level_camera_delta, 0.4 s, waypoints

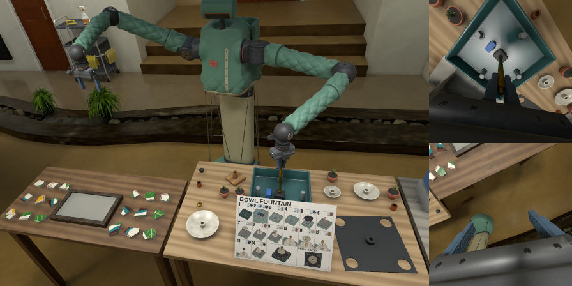R -773 721 1510, 0 100 0, -93 0 37, 110. L 244 1017 1077, 1 100 0, 94 -1 34, 13. Base. Camera 1263, -6 62 79, 100 9 0

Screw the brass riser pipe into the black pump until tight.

R500500500500500500500 L499501500500562501515
